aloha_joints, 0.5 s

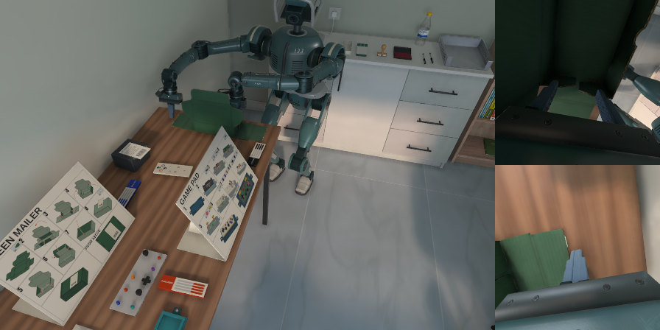R joints 81 56 -80 68 86 -75 -4, 585 -414 26, 25 8 -97, 27 -96 -1, 0. L joints 96 -1 -94 68 96 -88 -5, 482 -70 72, 1 1 -100, -97 -26 -1, 71. Torso joints 261. Base. Camera 1617 729 1048, -61 -40 -68, -54 84 -1
[1.672, -0.023, -1.643, 1.194, 1.682, -1.542, -0.095, 0.65, 1.405, 0.975, -1.401, 1.195, 1.502, -1.306, -0.066, 0.00, 0.261, 0.000, 0.000, 0.000]

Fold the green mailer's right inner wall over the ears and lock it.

[1.647, -0.026, -1.656, 1.180, 1.677, -1.528, -0.110, 0.65, 1.376, 0.974, -1.400, 1.244, 1.486, -1.279, -0.019, 0.00, 0.260, 0.000, 0.000, 0.000]
